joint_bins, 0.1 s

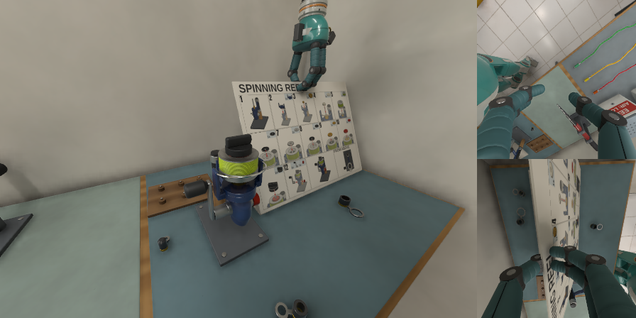R joints -47 120 49 84 117 -86 -159, 374 -523 258, -5 2 -100, -95 29 6, 0, tips 0 -15 147, 12 -2 139, -12 -2 139. L joints 92 105 -57 127 -60 100 80, 292 339 334, 1 0 -100, 85 53 1, 47, tips 0 27 145, 12 -26 147, -12 -48 147. Torso joints 485. Base. Head -46 26. Camera 172 -66 272, 63 -65 -43, -72 -70 0

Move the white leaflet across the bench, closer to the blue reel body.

125 132 127 123 131 131 125 1 128 108 138 128 134 130 128 134 130 128 128 128 128 128 128 128 95 128 128 128 128 128 128 128 128 128 128 128 128 128 128 128
